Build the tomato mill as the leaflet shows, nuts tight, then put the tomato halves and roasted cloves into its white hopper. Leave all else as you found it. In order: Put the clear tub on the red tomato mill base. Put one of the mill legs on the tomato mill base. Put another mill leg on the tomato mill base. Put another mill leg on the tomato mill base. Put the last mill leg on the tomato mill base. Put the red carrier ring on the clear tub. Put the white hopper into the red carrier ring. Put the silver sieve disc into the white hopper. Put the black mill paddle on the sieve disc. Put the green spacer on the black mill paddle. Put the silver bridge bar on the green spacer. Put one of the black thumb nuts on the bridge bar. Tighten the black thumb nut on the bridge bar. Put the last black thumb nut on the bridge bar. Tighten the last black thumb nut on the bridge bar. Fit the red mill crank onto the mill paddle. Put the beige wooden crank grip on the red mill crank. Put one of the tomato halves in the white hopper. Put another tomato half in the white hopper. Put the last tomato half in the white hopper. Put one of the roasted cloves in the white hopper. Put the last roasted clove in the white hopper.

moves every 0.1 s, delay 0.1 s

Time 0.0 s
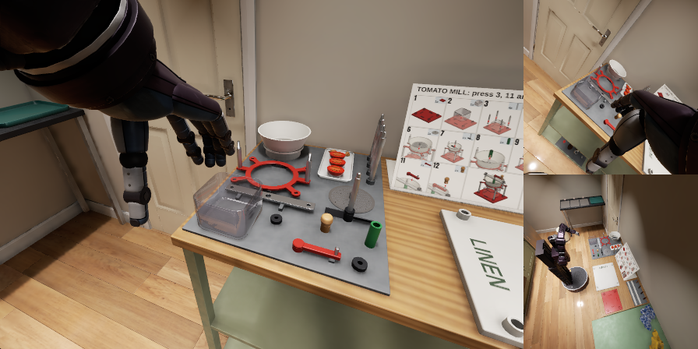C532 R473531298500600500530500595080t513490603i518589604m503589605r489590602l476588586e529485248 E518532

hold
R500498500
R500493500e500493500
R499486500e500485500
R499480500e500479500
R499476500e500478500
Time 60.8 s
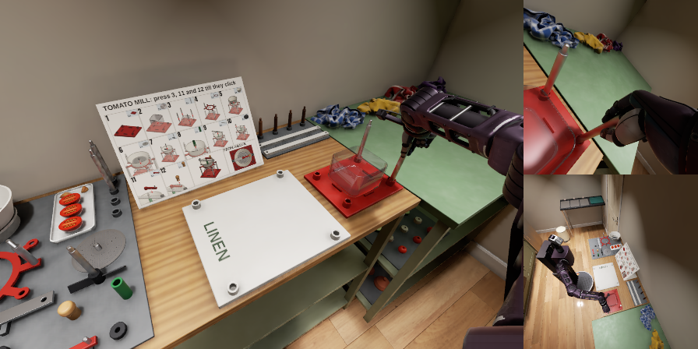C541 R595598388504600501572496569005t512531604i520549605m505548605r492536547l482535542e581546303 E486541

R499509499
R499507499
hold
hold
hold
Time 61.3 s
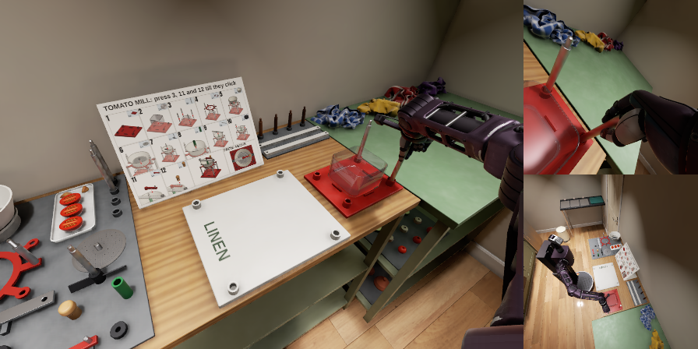C541 R595601388504600502572496569005t512531604i520549605m505547605r492536547l482535542e581548304 E486541

R499499499e499496500
R499496499
R499496499
R499496499
Rt503514495i498492497m500493497
hold
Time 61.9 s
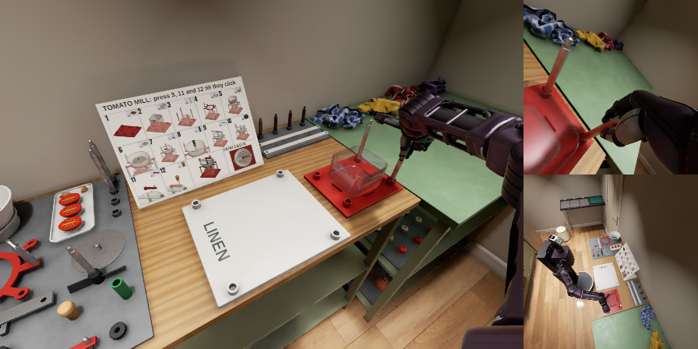C541 R595601388504600501572496569005t513530605i520549605m505548605r492536547l482535542e581546303 E486541

Rt502511497i498494498m500495498
Rt500504499i499498499m500498499
Rt500499500i500501500m500501500
Rt500497500i501503500m500503500
Rt500496499i501505500m500505499
Rt500489499i500511500m500512499r500500503l500499503
Rt500491499i499508500r500499503
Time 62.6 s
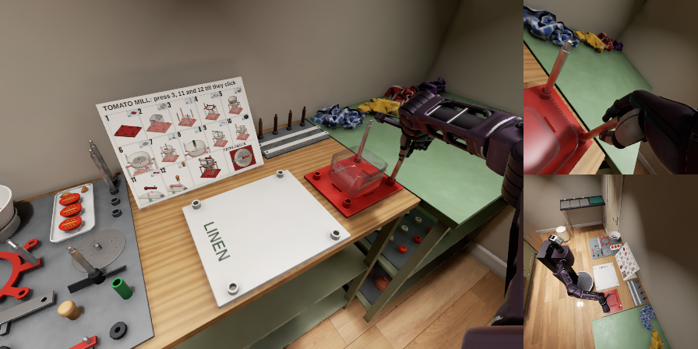C541 R595600388504600501572496569016t512525604i521555605m505553605r492536547l482535543e581546303 E486541

Rt500494500i499505500m500507500r500498506l501498505
Rr500499503l500499502
Rm500499500r500500503l501498503
R499497498r500500502
R499488498r500499502
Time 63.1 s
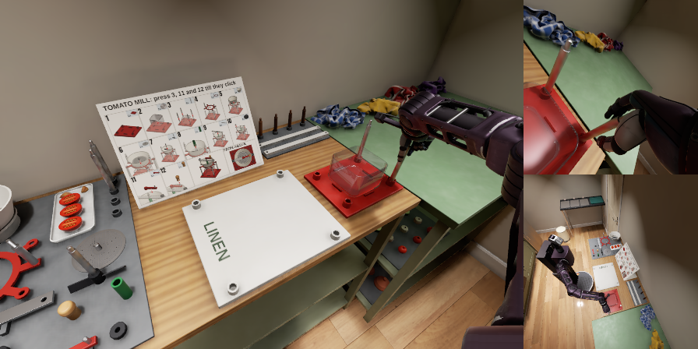C541 R595600388504600501572496569028t512519604i520560605m505560605r492534553l482532548e581546303 E486541

R499475499r500500502l500500501
R499464499r500500502
R499455499
R499451499l500501501
R499449499
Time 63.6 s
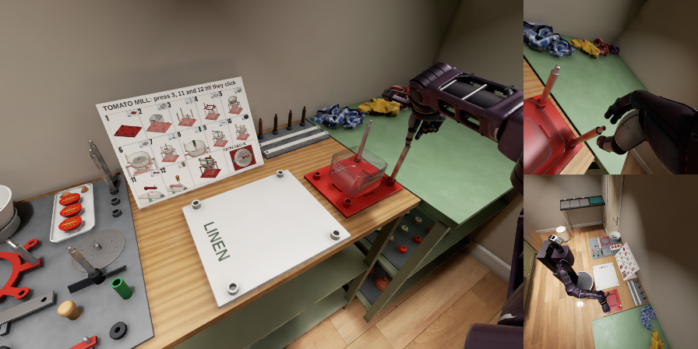C541 R595581388504600501572496569028t512519604i520560605m505559605r492534556l482532549e580539302 E486541

R499449499e489479502
R499450498e487479504
R498460498e487483504
R499471499
R500484499
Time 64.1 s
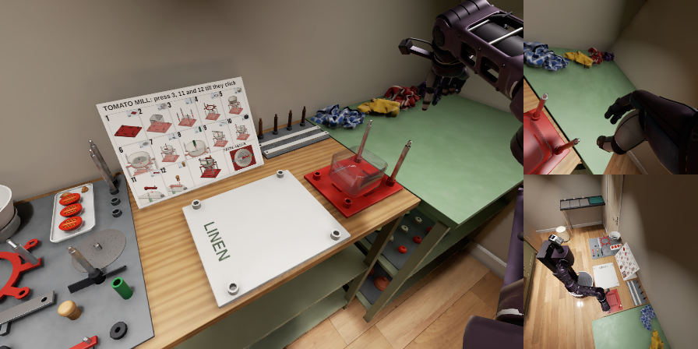C541 R595559388504600501572496569028t512519604i520560605m505559605r492534556l482533550e574530304 E486541

hold
hold
hold
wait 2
B500502503
B502507510
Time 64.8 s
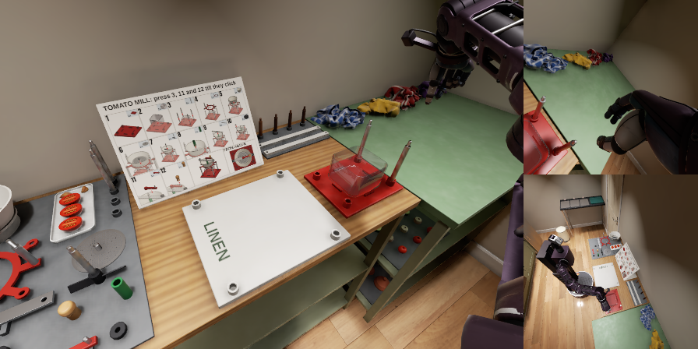C541 R595557388504600501572496569028t512519604i520560605m505559605r492534556l482533550e573530304 E486541

B504515521
B506523534
B507530545
B508536554
B509542562
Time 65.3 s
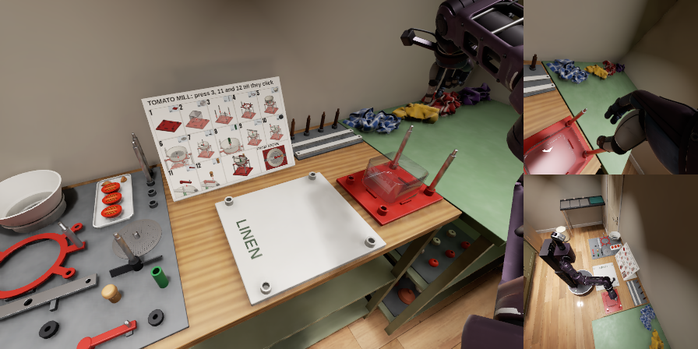C541 R594557388504600501572496569028t512519604i520560605m505559605r492534556l482533550e577529302 E486541

R498499498 B510546568
B511550573
B511552577
B511554580
B511553579
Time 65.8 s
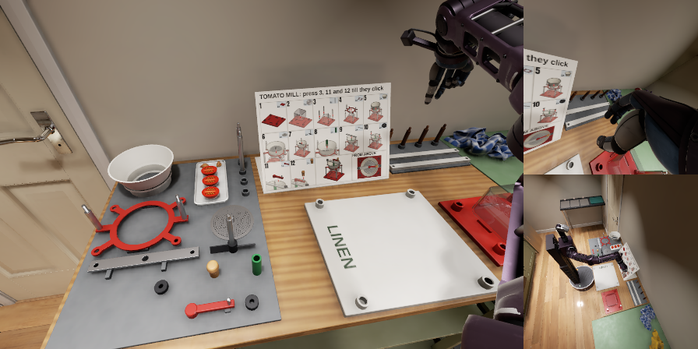C541 R594557388504600501572496569028t512519604i520560605m505559605r492534556l482533550e579529301 E486541

B511553578
B510550574
B509546567
B509541561
B508535552
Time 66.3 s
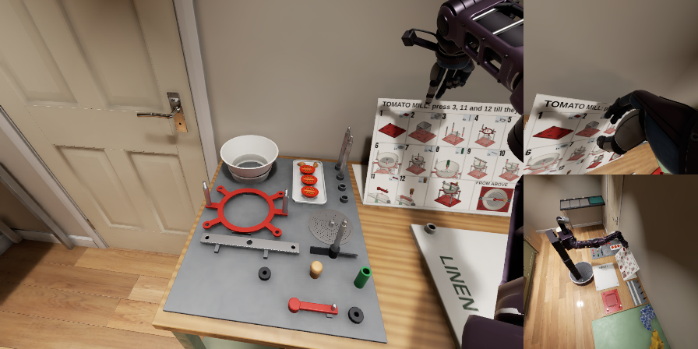C541 R595557387504600501572496569028t512519604i520560605m505559605r492534556l482533550e575529304 E486541

B507528543
B505522533
B504514521
hold
hold
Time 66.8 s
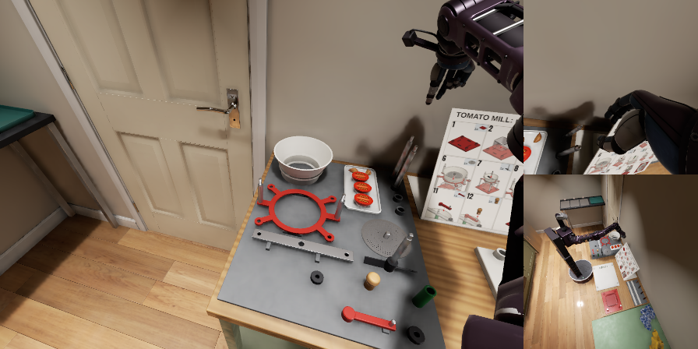C541 R595557388505600501572496569028t512519604i520560605m505559605r492534556l482533550e575530304 E486541

hold
hold
hold
R499511496500500501500
R504525493499500502500
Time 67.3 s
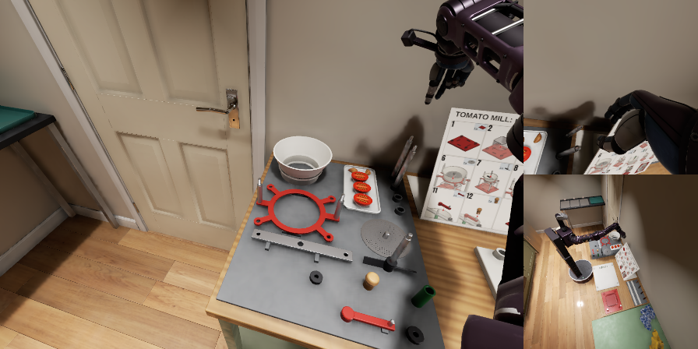C541 R595559387504600501572497569028t512519604i520560605m505559605r492534556l482533550e575530303 E486541

R507535492499500502500
R505537493500500502500
R502535494500500502500
R500531496
R500525498
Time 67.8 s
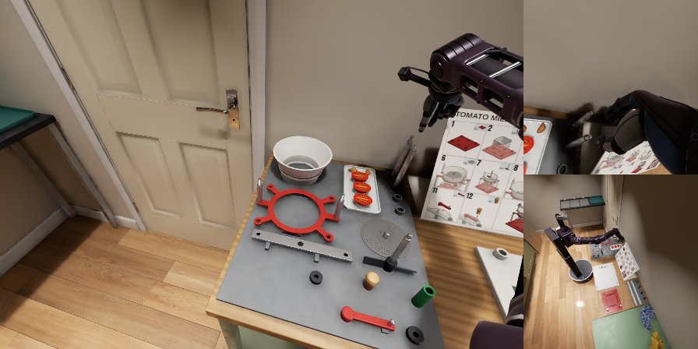C541 R597576385501600500572499569028t512519604i520560605m505559605r492534556l482533550e582537300 E486541

R499520499
R499512499
R499504499
hold
R499499498
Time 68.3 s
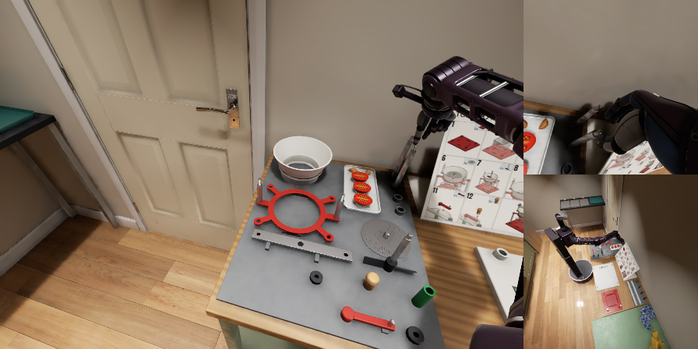C541 R597584385500600500572500569028t512519604i520560605m505559605r492534556l482533550e584541300 E486541

hold
hold
R500510499e500501500
R501523498
R501531498
R501534499
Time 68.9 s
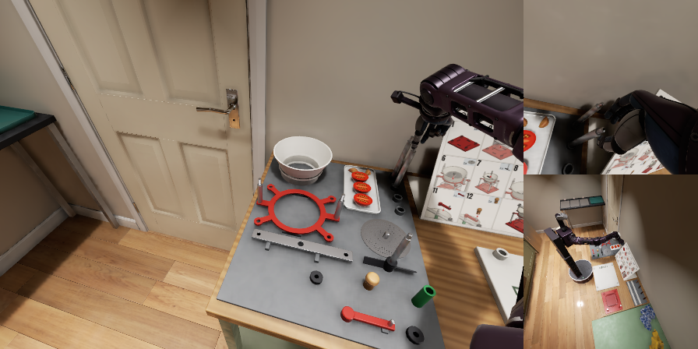C541 R597589385501600500572499569028t512519604i520560605m505559605r492534556l482533550e584542300 E486541

R499529499
R499522499
R499511499
R499504498
R499500498
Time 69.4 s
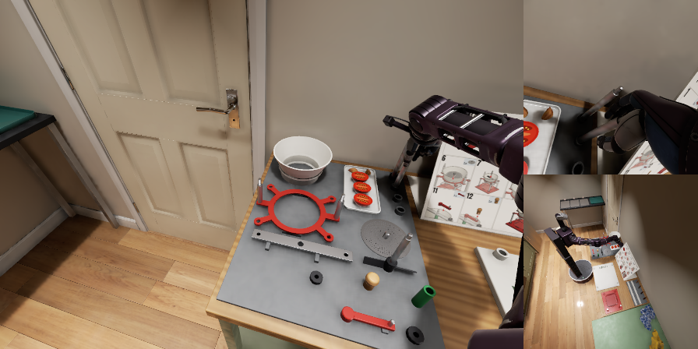C541 R598602385501600500572499569028t512519604i520560605m505559605r492534556l482533550e584548300 E486541

hold
Rt500505500i500496500m501496500
hold
R499499499i500496500m500496500
Rt500504500i500496500m500496500
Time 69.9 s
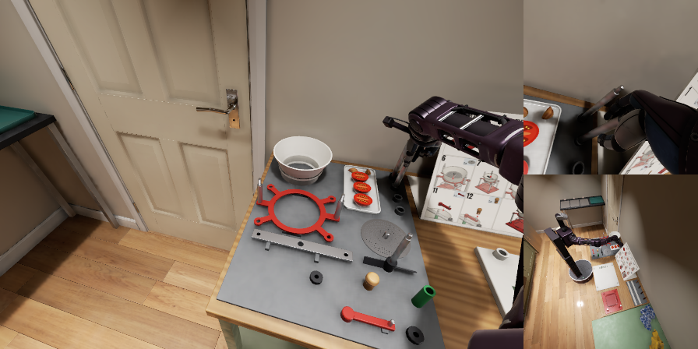C541 R598602384501600500572499569020t512523604i520556605m506556605r492534556l482533550e584548300 E486541

Rt500504500i500496500m500496500
Ri500496500m500496500
Rt500504500i500495500m500496500
Rt500504500i500495500m500496500
Rt500504500i500495500m500496500
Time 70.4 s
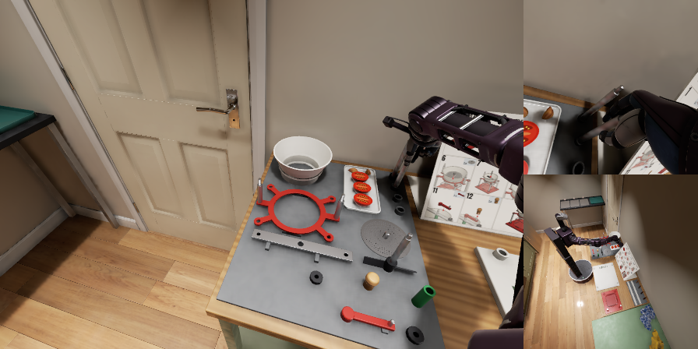C541 R598603384501600500572500569010t512528605i520550605m505550605r492534556l482533550e584548300 E486541

Rt500499500i499500500m500495500
Rt500503499i499498499m500499499
Rt501510497i499496498m500498498r500500498l500500499
R499498499t501514496i499494498m499498498l500500498
R499490499t501512496m499496498r500500497l501500498
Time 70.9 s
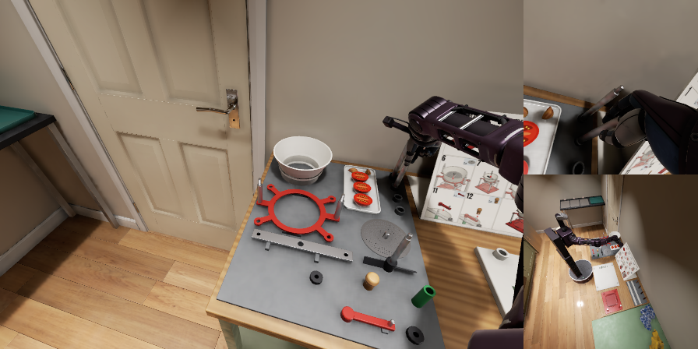C541 R598603384500600500572500569008t512528604i520549605m506549605r492534555l482533549e584548300 E486541

R499480499l501500498
R499470499t502510497r500500498l501500498
R499463498t502510497i499493498m500495498r499500498l500500498e499485498
R499457498t502512496i499492497r499500498l500500498e497481499
R499452499t502514495i499491497m500494497r500500498l500500498
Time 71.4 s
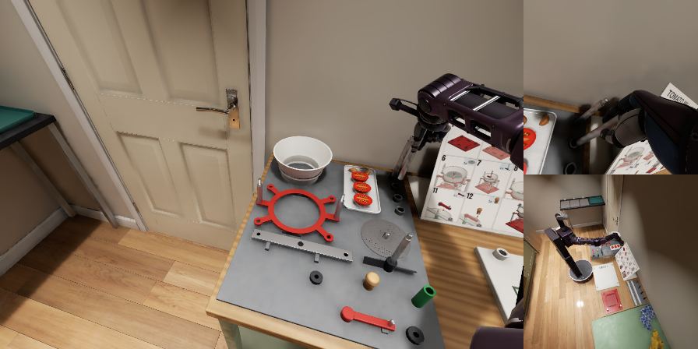C541 R598586384500600500572500569006t512530604i520549605m505548605r492534551l482533546e584541299 E486541

R498451499r500500498
R498451499m500494498r500500498l500501498
R499451499r500500498
R499451499
R498453499
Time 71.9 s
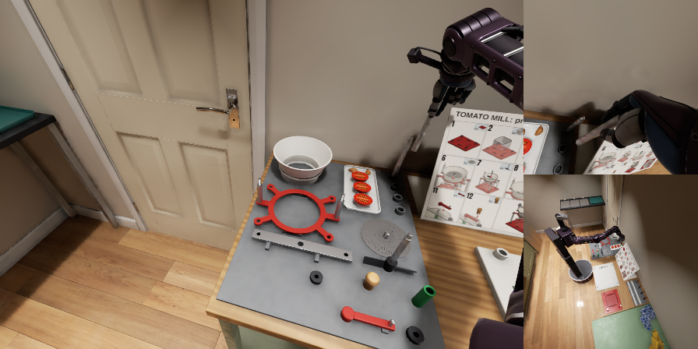C541 R598563385500600500572500569005t512530604i521549605m505548605r492534549l482534544e580534300 E486541

R498456498r500501499l500501499
R499463498
R499473499
R499486499
R499495499r500501499
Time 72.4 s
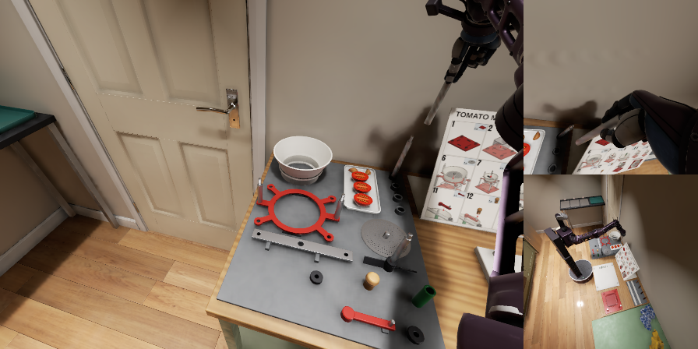C541 R598544384500600500572500569005t512530604i521549605m505548605r492535548l482535543e568525306 E486541

hold
hold
hold
B497497498
B490491496
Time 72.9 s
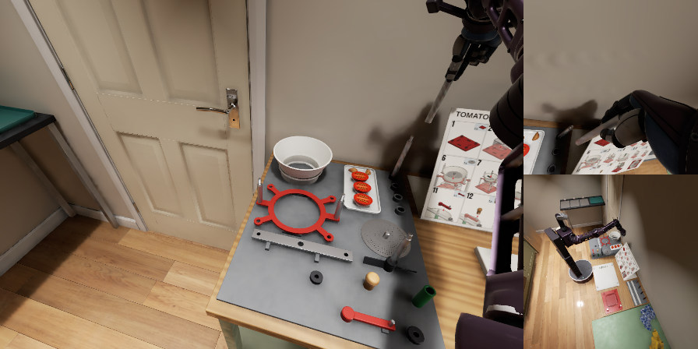C541 R598544385501600500572500569005t512530604i521549605m505548605r492535547l482535543e568525305 E486541

B483484492
B476478489
B470473486
B464468484
B459464482
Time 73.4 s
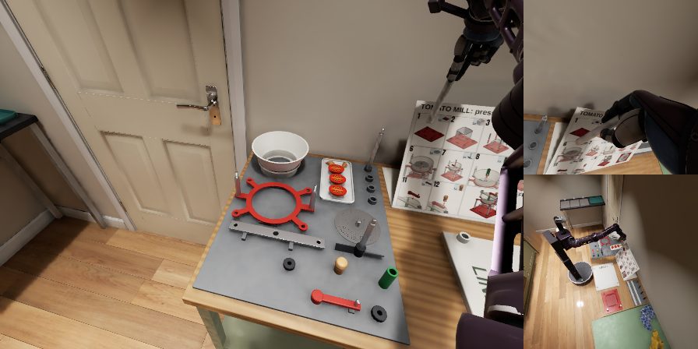C541 R598544384500600500572500569005t512530604i521549605m505548605r492535547l482535543e568525305 E486541

B455460480
B452457478
B449454476
B448454476
B447453476
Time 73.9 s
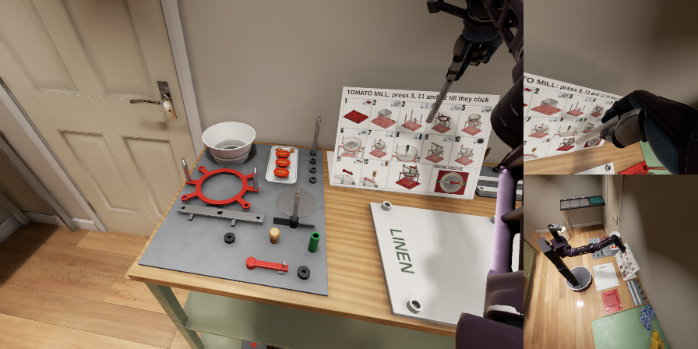C541 R598544384500600500572500569005t512530604i521549605m505548605r492535547l482535543e567525306 E486541

B447453476
B449456477
B452458479
Ri497491496r499501500 B456461480
B460464482
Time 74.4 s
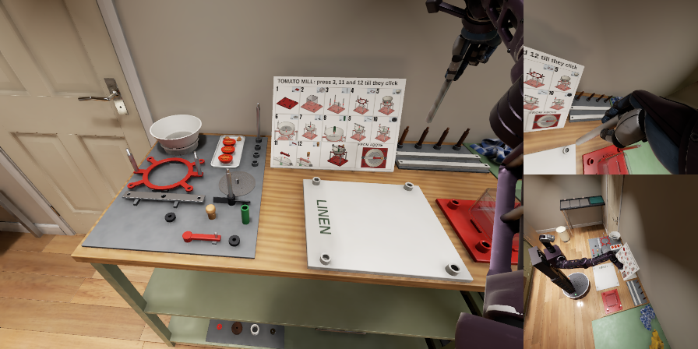C541 R597544385500600500572500569005t512530604i521549605m505548605r492535547l482535543e564525308 E486541

B465469484
B471474487
B478479489
B484485493
B491492496
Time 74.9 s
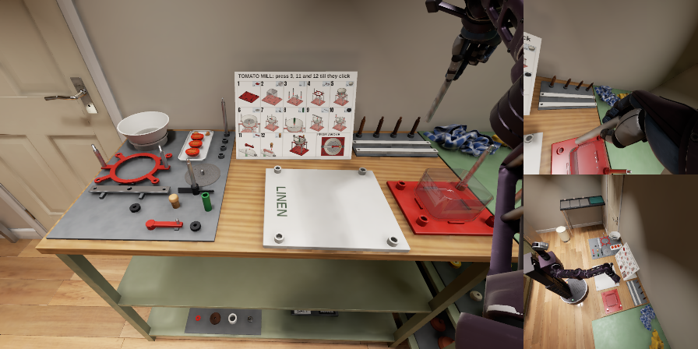C541 R597544385500600500572500569006t512530604i520549605m505547605r491536547l482535543e567525306 E486541

hold
hold
hold
hold
hold
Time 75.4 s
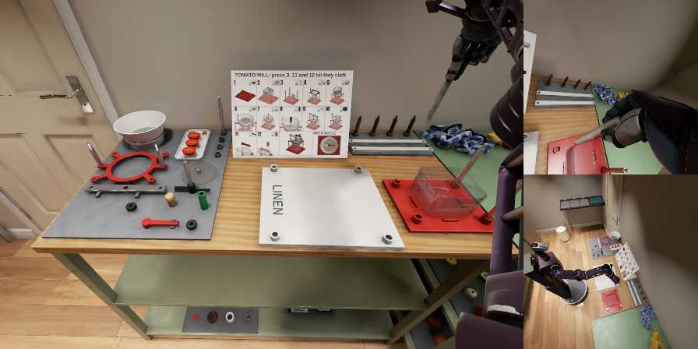C541 R598544385500600500572500569006t512530604i520549605m505547605r491536547l482535543e568525306 E486541

hold
hold
hold
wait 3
R499500499
R499508499501500499500
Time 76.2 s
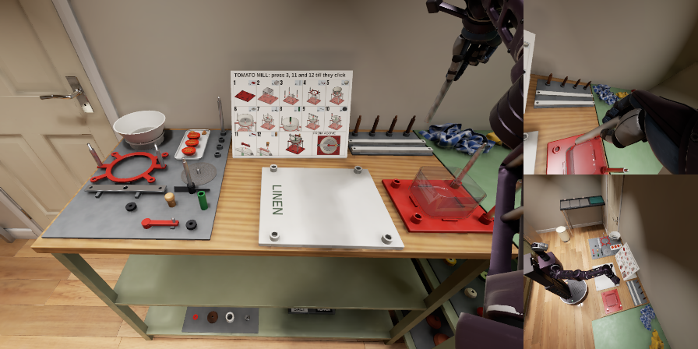C541 R598544385500600500572500569006t512530604i520549605m505547605r491536547l482535543e567525306 E486541

R499518499t501513495i499491497m500494497
R501526498501500499500
R500530499
R499533499501500500500e518513492
R499533500502500500500e515511493
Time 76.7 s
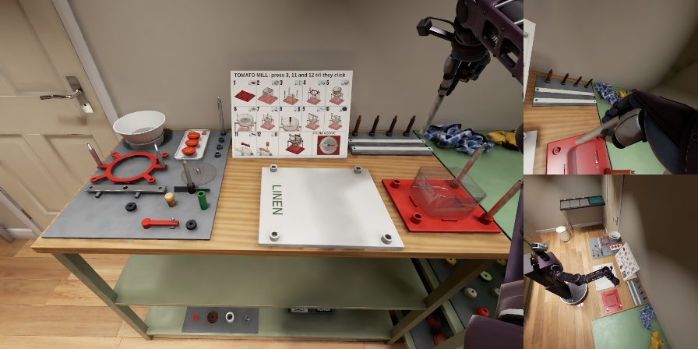C541 R598555385502600501572498569005t512530604i521548605m505547605r491536547l482535543e576530302 E486541

R499532499e513513494
R499532499501500499500
R500532499
R499532499
R499531499501499500500
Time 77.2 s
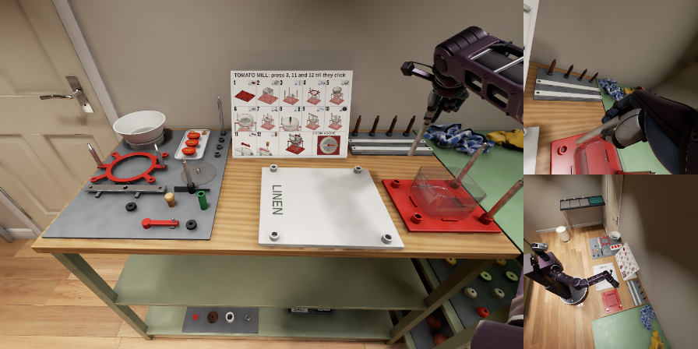C541 R598574386503600503572495569005t512530604i521548605m505547605r491536547l482535543e583538299 E486541

R499529499
R500524499
R499517499
R499512499
R499510498
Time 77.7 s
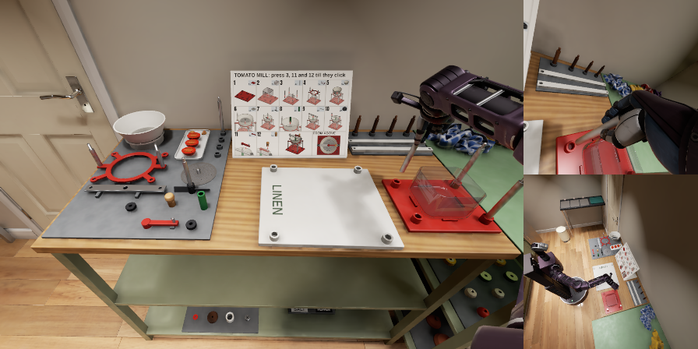C541 R598588386503600504572495570005t512530604i521548605m505547605r491536547l482535543e585543299 E486541

R499508498
R499508499
R499508499
R499507499
R499504499
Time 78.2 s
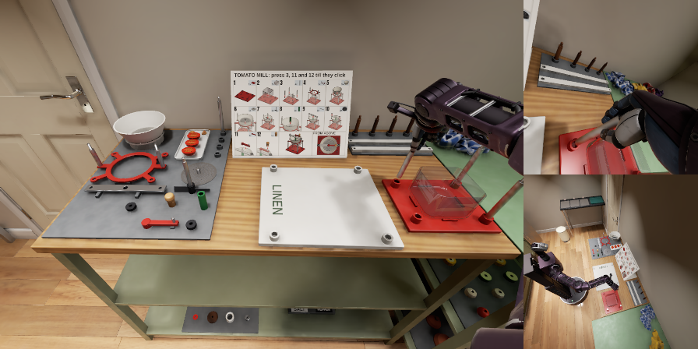C541 R598593386503600504572495570005t512530604i521548605m505547605r491536547l482535543e585545299 E486541

hold
hold
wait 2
R499499498500501499500
hold
R498499499500500499500
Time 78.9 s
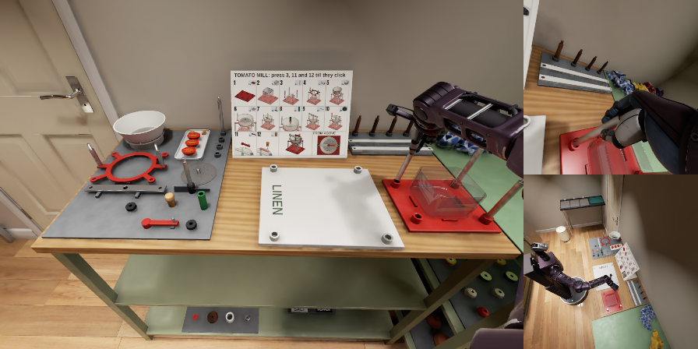C541 R598594386504600504572494569005t512530604i521548605m505547605r491536547l482535543e585545299 E486541

R498500499
R498502498500500499500e499498501
R499504498
R499505499t502513496
R499506499
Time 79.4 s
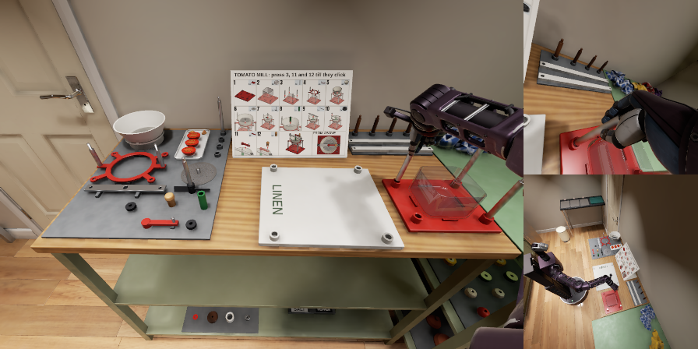C541 R598595386505600504572494569005t512530604i521548605m505547605r491536547l482535543e585545300 E486541

R499506499
hold
hold
R499499498
hold
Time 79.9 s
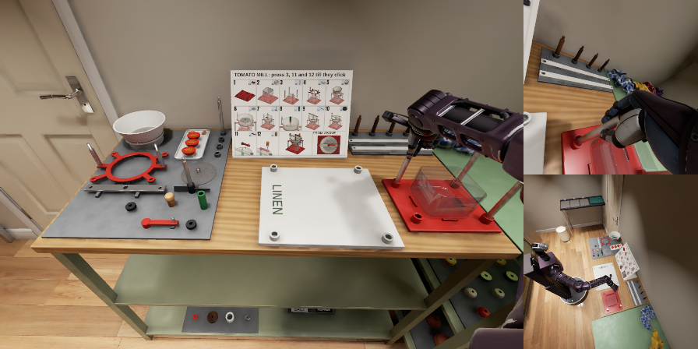C541 R598598386505600504572494569005t512529604i521548605m505547605r491536547l482535543e585546300 E486541

hold
R500504499
R499509499
R499510499
R499507499
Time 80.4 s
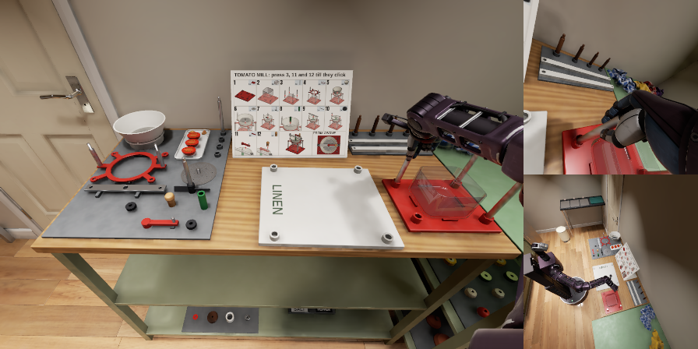C541 R598600386505600504572494569005t512529604i521548605m505547605r491536547l482535543e585547300 E486541

hold
hold
hold
R499499499
R499496499
R499496499
